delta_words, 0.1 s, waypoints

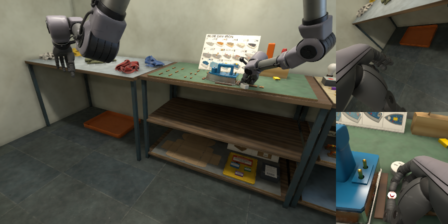R 468 349 1143, -37 90 25, 67 6 74, 4, tips 16 33 109, 22 59 110, 5 43 75, -11 40 67, -27 38 60. L -448 211 868, 0 100 0, 47 0 -88, 96, tips 15 12 123, 26 -105 124, 5 -106 125, -16 -106 122, -40 -102 103. Base. Camera 1141, 0 43 90, 100 -1 0

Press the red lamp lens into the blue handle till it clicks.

R left 1 up 1 tipaway 0 close 1t500500500i500500499m500500497r500500497l500500498 L right 0 B500500500
